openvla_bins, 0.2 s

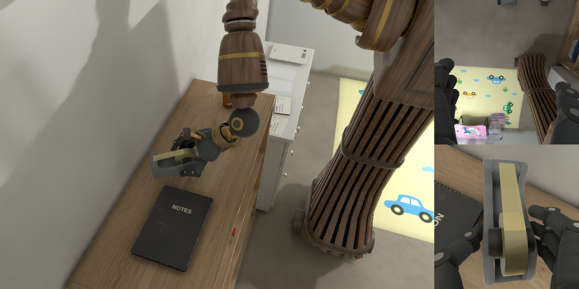R -97 47 882, -70 44 57, -16 -87 47, 53, tips 0 -36 144, 23 36 147, 0 34 146, -23 31 146. L 880 66 508, 1 66 75, -94 -24 22, 126, tips 0 76 145, 23 -74 147, 0 -74 147, -23 -74 147. Camera 786, -1 -65 -76

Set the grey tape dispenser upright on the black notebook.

126 147 113 128 109 107 77 128 128 128 128 128 128 128 128 128 128 128 128 128 128 128 128 128 128 255 128 128 128 128 128 128 128 128 128 128 128 128
